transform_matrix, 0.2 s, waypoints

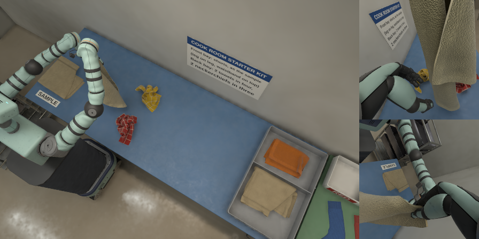R 504 -179 593, 30 -1 -96, -16 99 -6, 0, tips 10 34 105, 18 39 105, 4 44 106. L 546 -93 370, -41 -14 -90, -56 82 13, 38, tips 12 -14 105, 18 -65 106, 3 -65 105. Base. Camera 115 -969 1707, 28 19 -94, 51 -86 -2
right matrix: -0.942 -0.157 0.295 0.504 -0.167 0.986 -0.009 -0.179 -0.290 -0.058 -0.955 0.593; gripper: 0.000; thumb: 0.010 0.034 0.105; index: 0.018 0.039 0.105; middle: 0.004 0.044 0.106
left matrix: -0.721 -0.560 -0.409 0.546 -0.556 0.819 -0.141 -0.093 0.414 0.126 -0.901 0.370; gripper: 0.038; thumb: 0.012 -0.014 0.105; index: 0.018 -0.065 0.106; middle: 0.003 -0.065 0.105
base: 0.000 0.000 0.000

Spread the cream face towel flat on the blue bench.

right matrix: -0.942 -0.159 0.295 0.504 -0.169 0.986 -0.010 -0.178 -0.289 -0.059 -0.956 0.593; thumb: 0.018 0.073 0.082; index: 0.014 0.017 0.091; middle: 0.004 0.029 0.098
left matrix: -0.700 -0.570 -0.430 0.545 -0.559 0.812 -0.165 -0.097 0.444 0.124 -0.888 0.370; gripper: 0.039; index: 0.017 -0.065 0.106; middle: 0.003 -0.065 0.106
